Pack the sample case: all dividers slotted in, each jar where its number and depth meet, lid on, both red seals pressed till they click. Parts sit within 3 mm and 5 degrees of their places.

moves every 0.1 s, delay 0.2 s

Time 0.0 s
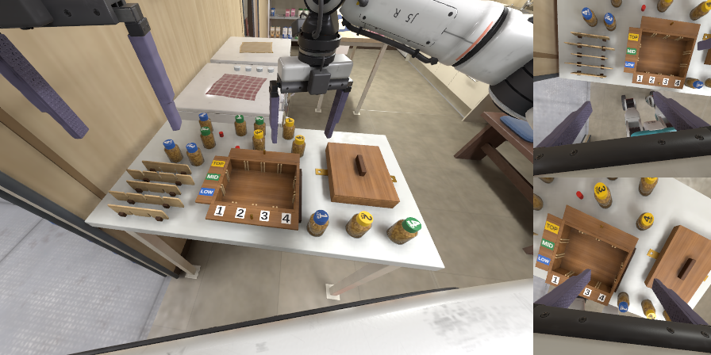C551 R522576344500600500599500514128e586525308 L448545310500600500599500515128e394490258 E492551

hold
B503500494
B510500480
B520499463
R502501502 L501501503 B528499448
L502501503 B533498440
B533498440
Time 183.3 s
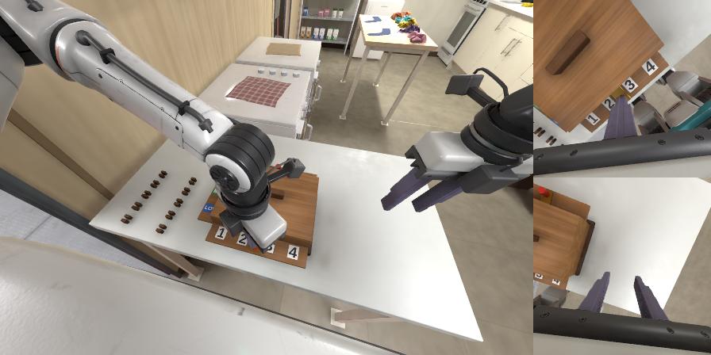C551 R568583298500600510600500495050e624509241 L493607288500600500564500424000e429511315 E515551

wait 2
L500508500
L500512500
L500515500
L500517500e505506503
hold
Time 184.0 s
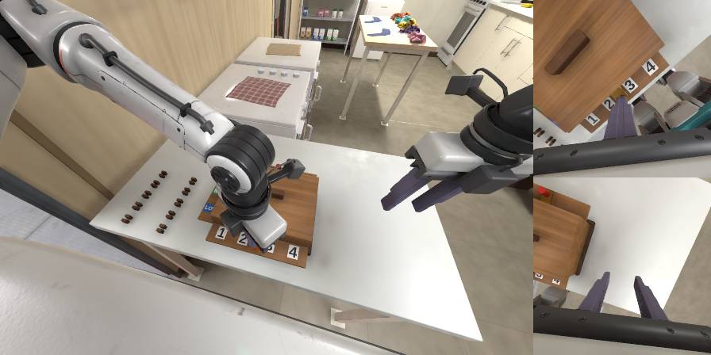C551 R568583298500600510600500495050e624510242 L493607288500600500564500424000e429512316 E515551

hold
hold
L500516500
L500509500
L500503500
L500502500
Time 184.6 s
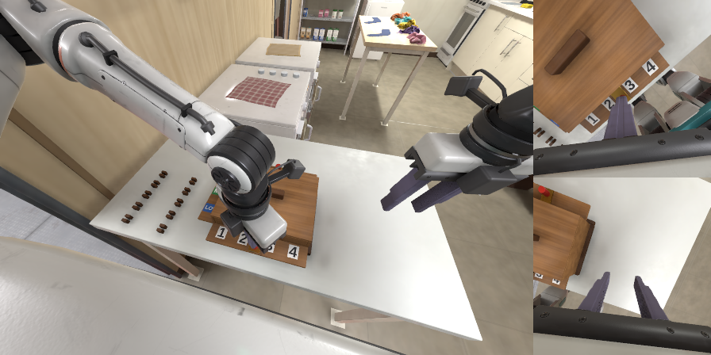C551 R568583298500600510600500495050e624510242 L493607288500600500564500424000e430511316 E515551

hold
hold
L500502500
L500499500500500500540
L500488501501500500540
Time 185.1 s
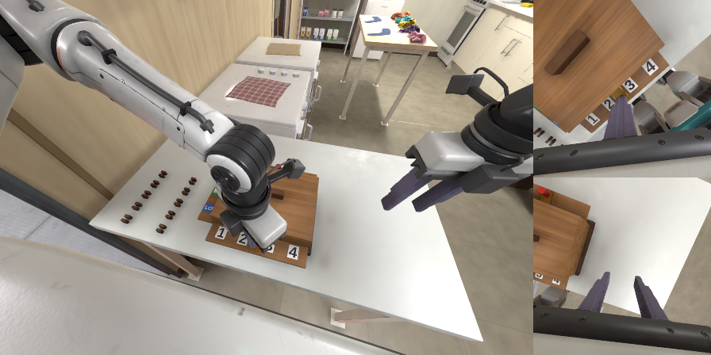C551 R568583298500600510600500495050e624509241 L493607288500600500564500424000e429511315 E515551

L498475503501500499540
L492465512502499498540
L485460522502498497540
L479464530502498497524e454493480
L475471536502498497500e454500479
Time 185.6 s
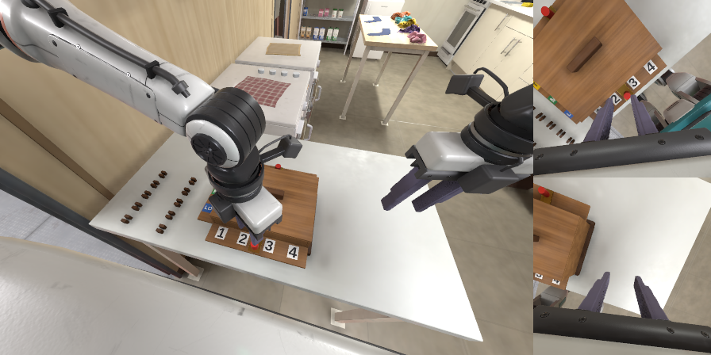C551 R568583298500600510600500495050e624509241 L491595291502600502565500424047e423507312 E515551

L472479540503498498500e457508481
L470484543503498498500e461512481
L469488544503498498500e466513482
L469490544503498498500
L469494544503498498500
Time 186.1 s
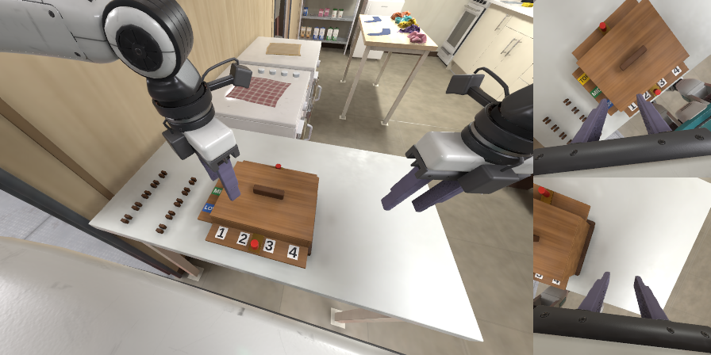C551 R568583298500600510600500495050e624509241 L475581314509599507568499427060e395510299 E515551

L470498543503498498500
L476502534503498498500
L484505524503498499500
L492504513
hold
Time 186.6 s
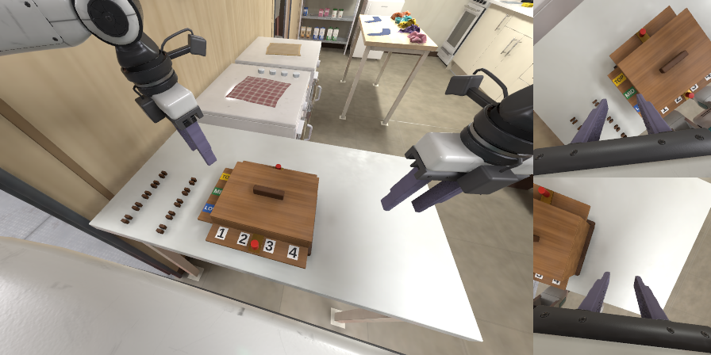C551 R568583298500600510600500495050e624509241 L461580333512599511570499429060e386517293 E515551

hold
hold
hold
hold
hold
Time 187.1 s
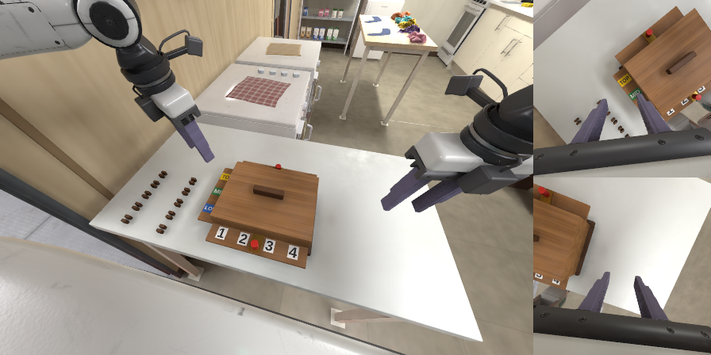C551 R568583298500600510600500495050e624509241 L460581335512599512571500430060e385518293 E515551

hold
hold
hold
hold
hold
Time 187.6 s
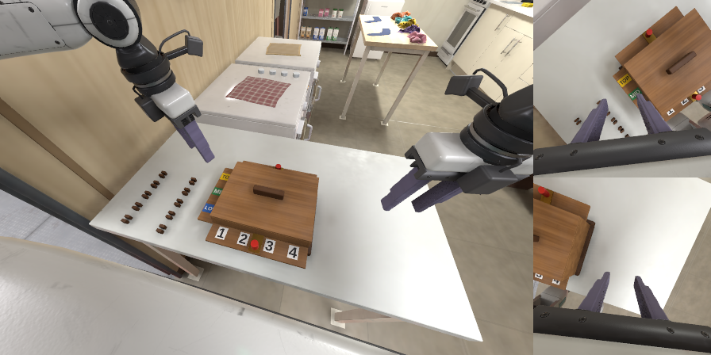C551 R568583298500600510600500495050e624509241 L460581335512599512571500430060e385518293 E515551

done
